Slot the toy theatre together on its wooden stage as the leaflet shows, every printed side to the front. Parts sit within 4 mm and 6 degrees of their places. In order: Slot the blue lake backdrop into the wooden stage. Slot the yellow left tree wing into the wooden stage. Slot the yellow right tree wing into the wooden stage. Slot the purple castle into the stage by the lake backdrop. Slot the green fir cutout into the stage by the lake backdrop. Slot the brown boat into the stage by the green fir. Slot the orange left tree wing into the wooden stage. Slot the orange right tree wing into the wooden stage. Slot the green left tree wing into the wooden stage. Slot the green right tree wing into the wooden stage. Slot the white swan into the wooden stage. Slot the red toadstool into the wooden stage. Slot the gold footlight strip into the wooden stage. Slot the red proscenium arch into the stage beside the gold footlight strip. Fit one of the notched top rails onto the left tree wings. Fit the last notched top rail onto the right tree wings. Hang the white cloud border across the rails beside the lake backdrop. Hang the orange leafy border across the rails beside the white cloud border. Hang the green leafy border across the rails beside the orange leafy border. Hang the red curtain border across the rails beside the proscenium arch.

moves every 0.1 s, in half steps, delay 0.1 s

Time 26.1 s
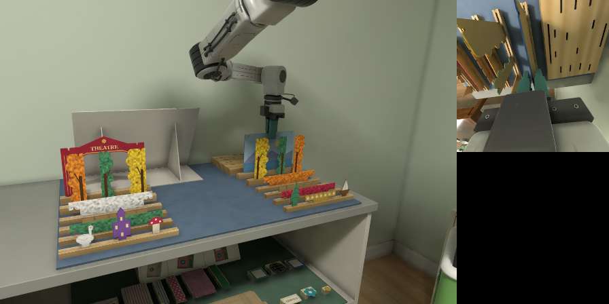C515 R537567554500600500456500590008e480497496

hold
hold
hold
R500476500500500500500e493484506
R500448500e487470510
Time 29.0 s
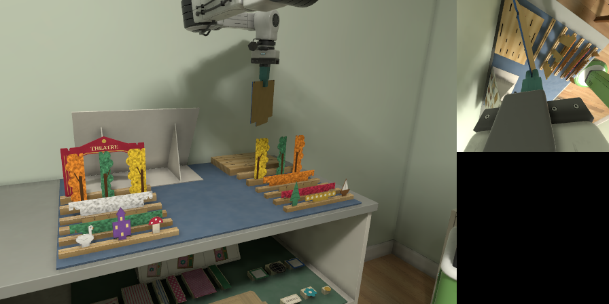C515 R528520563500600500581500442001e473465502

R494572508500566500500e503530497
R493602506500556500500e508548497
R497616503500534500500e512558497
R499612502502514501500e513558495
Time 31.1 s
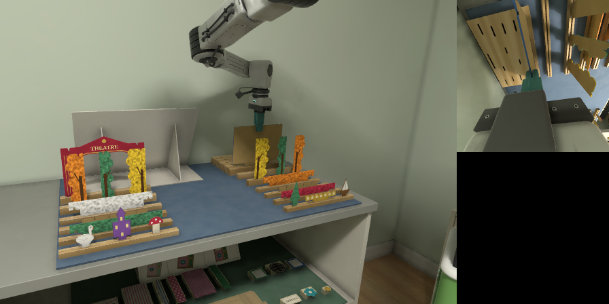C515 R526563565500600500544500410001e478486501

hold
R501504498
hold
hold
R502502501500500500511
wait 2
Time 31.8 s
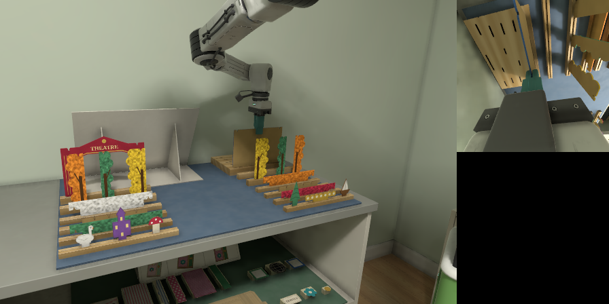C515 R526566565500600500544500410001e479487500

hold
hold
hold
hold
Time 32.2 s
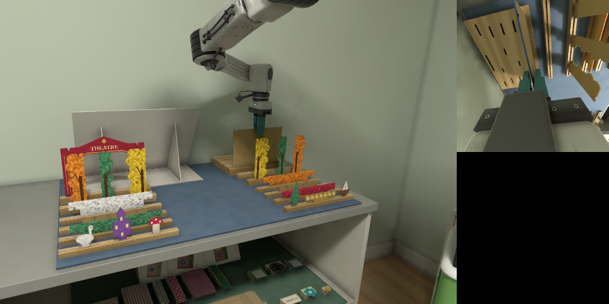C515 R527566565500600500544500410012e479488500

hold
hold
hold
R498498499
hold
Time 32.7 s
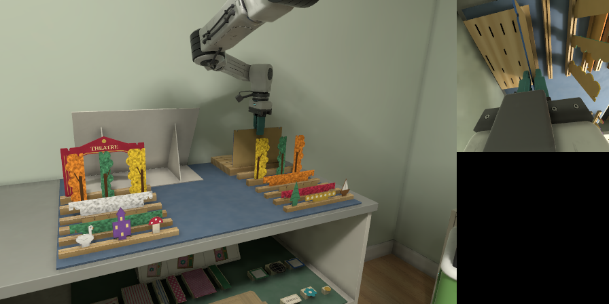C515 R527566565500600500544500410012e479488500

hold
hold
R500480500e495484502
R501458498e489472504
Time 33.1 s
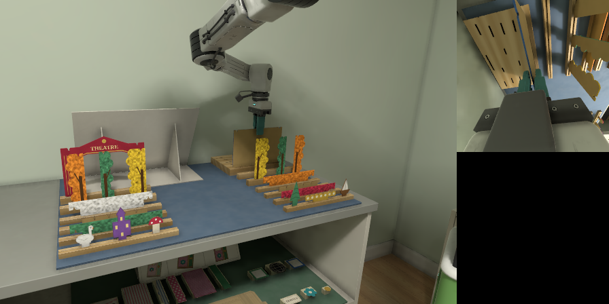C515 R526566565500600500544500410012e479487500

R501446492e481470498
R504446476e475474493
R507454444
R508466414
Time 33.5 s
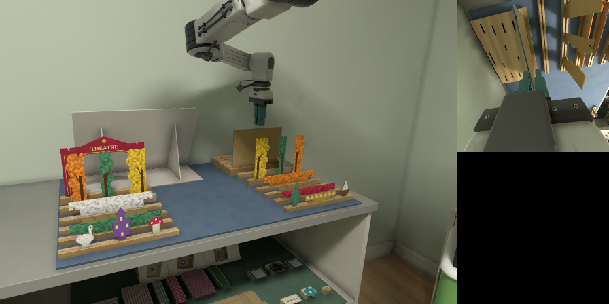C515 R527554559500600500544500410012e472481498

R510482393
R513492383e450504454
R512498379e457508455
R512500380e462508457
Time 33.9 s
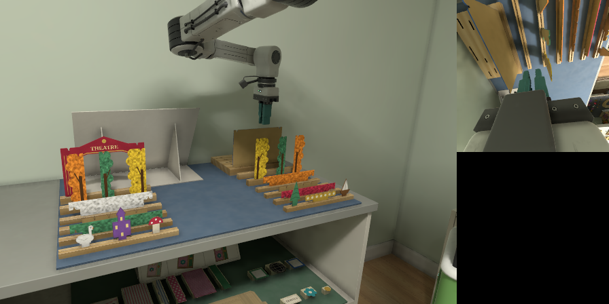C515 R529551539500600501544501410012e464481491

R511504391e471510463
R511504406
R509504436
R505502463
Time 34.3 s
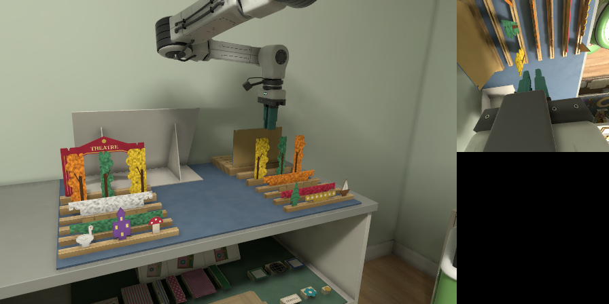C515 R531552516500600501544501410012e457484482

R501504483
R501504494
R501504498
hold
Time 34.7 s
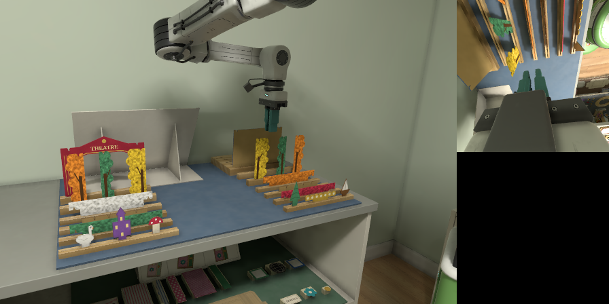C515 R532552514500600500544500410012e456484481

hold
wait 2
R493506516
R483514534
R475524552500502500500
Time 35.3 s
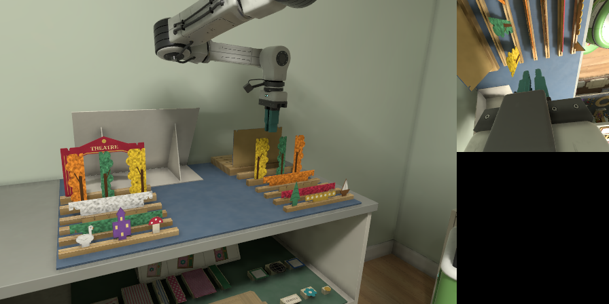C515 R531553515500600500544500410012e456484481

R471532560
R477540547
R487542525e508514501
R496542509e506512501
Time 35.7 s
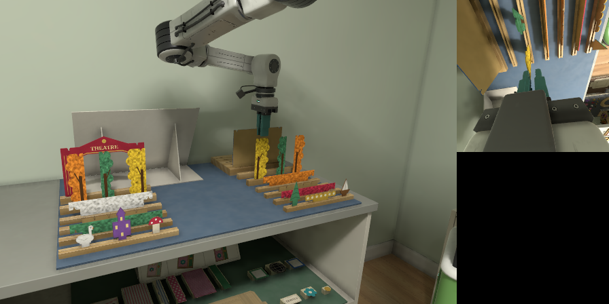C515 R525561526500600499544499410012e458487482

R498536504
R500522500
hold
hold
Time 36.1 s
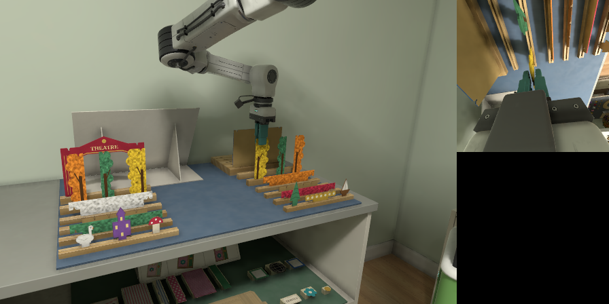C515 R525567527500600500544500410012e459489482

R501500498
hold
hold
R500500500500500500488
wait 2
R500498500
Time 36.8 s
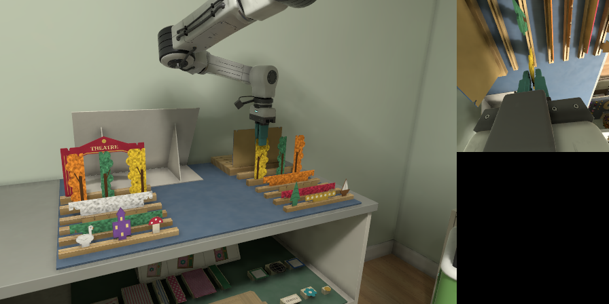C515 R525567527500600500544500410012e459489482

hold
hold
hold
hold
R500478500
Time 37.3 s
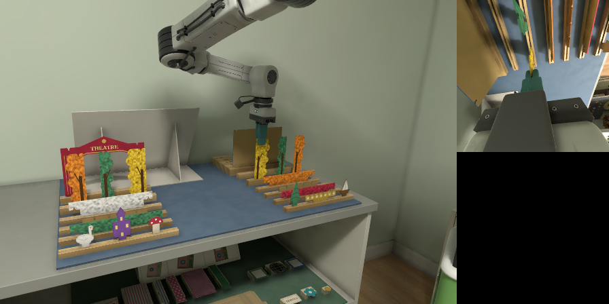C515 R525567527500600500544500410002e459489482

R500452500
R500424500
R501406503500496500500
R507402514500476500500e496452518
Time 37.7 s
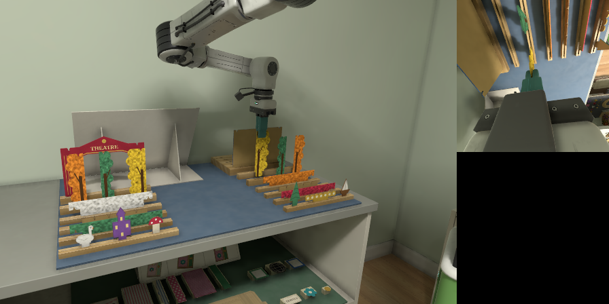C515 R525558527500600500544500410002e457485482

R509408528498454499500e508458527
R513424539498438499500e517470531
R516438542500430500500
R515448544500426500500
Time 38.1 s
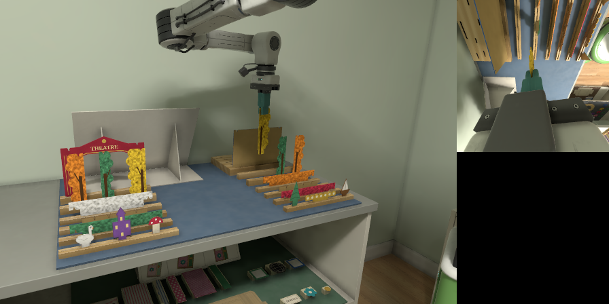C515 R527539532500600500568500426002e458477487

R515454546500426500500
R515460546500428500500
R515462544502428501500e526484529
R515464544502428501500e528480530
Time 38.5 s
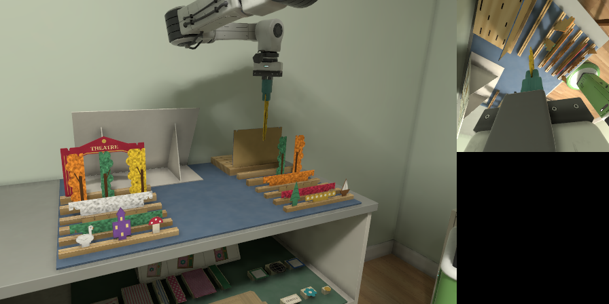C515 R530529542500600500596500472002e464474493

R515466544500426500500e527482527
R515468546500426500500e533484530
R515470546500428500500e532486527
R515472544502428501500e531488525
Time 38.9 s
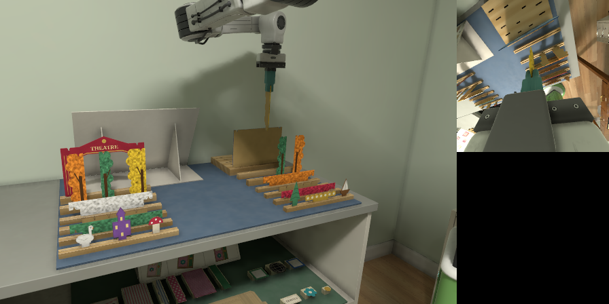C515 R533522552500600500597500525002e470471499

R515472544502426501500e532486525
R515474544500426500500e531486523
R515476546500428500500
R515482546502428501500
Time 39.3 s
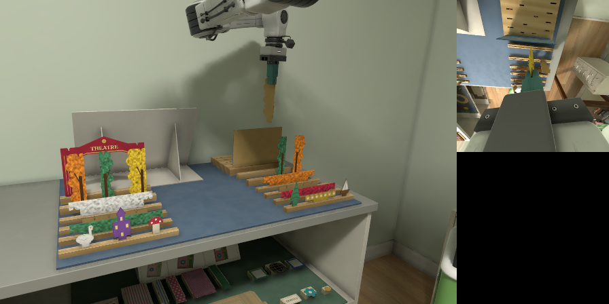C515 R537515562500600499565500576002e479467506

R515484544502426501500
R514488543502426501500
R514494543502428501500e536490518
R515504546502428501500e541488520
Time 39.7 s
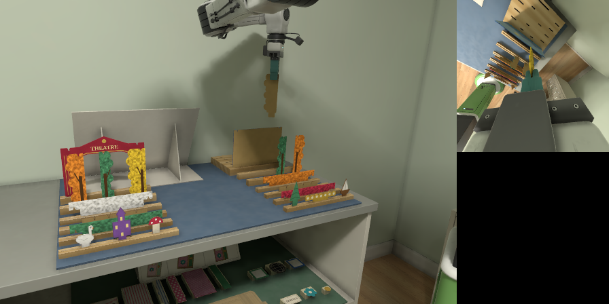C515 R539513571500600500523500597002e485466510

R515516544500428500500
R514542541501432498500
R512570536503442499500
R507596523502464501500
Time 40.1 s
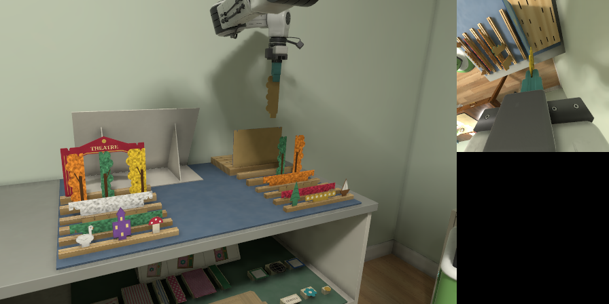C515 R542517580500600499471501596002e495466514

R503614508502484501500e517552497
R502622501
R500616500
R501588498
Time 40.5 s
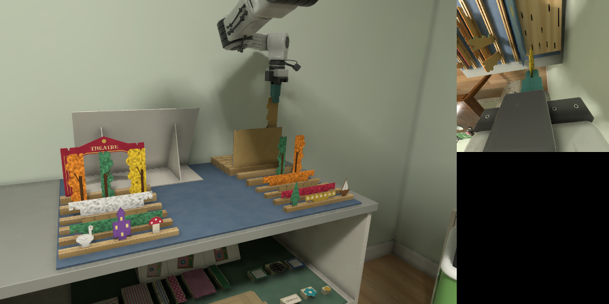C515 R543539583500600500455500589002e500477513

R498556499
R500530500
R500516500
hold
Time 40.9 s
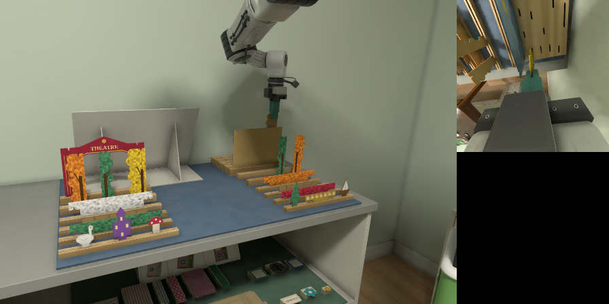C515 R543554583500600500455500589002e502484512

hold
hold
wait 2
R501512498
R501526498
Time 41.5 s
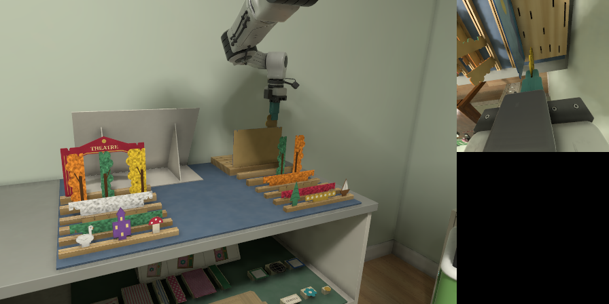C515 R543554583500600500455500590002e502484512

R501530498
R500524500
R499522502500500500500
R500524500
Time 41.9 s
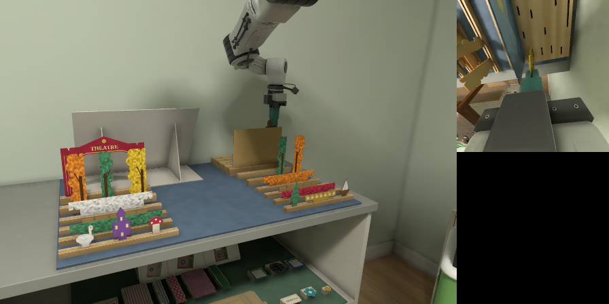C515 R543560583500600500455500590002e504487511

R500524500
R501522498
R500514500
hold
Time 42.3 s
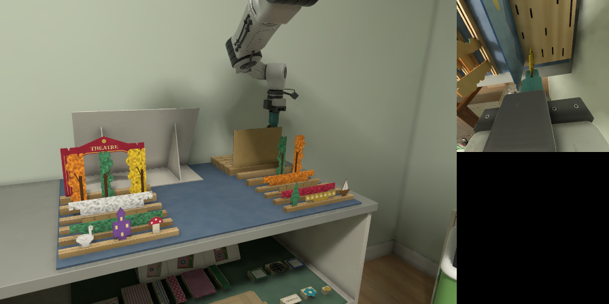C515 R543565583500600500456500590002e506489511

hold
hold
R500498500500500500510
hold
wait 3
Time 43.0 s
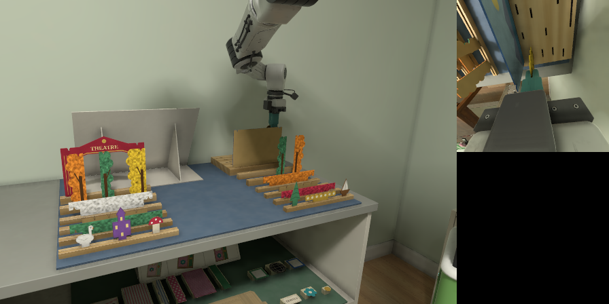C515 R543565583500600500456500590004e507489511

hold
hold
hold
R500478500e491484505
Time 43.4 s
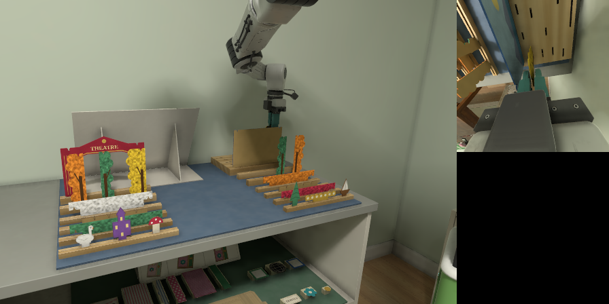C515 R543565583500600500456500590012e507489511

R499458497
R491448491
R481456478
R454464456
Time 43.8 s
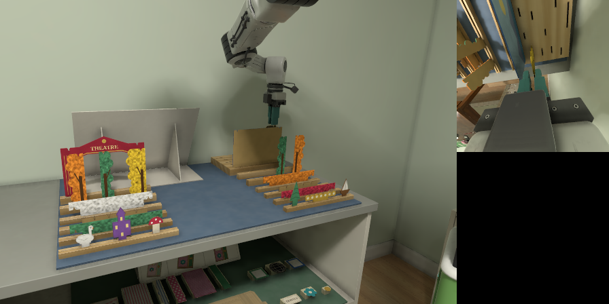C515 R542557582500600500455500590012e502486511

R430474432
R415482416e383512437
R411488410e387510428
R408494407e395512421
